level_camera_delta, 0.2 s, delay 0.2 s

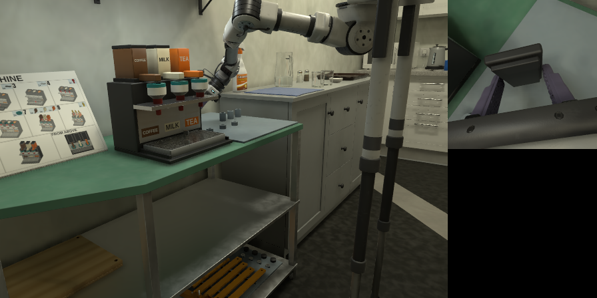R -124 221 1412, -66 75 -8, -12 0 99, 57. Base. Camera 1103, -1 27 96, 100 3 0

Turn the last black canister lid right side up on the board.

R474505514494485532490
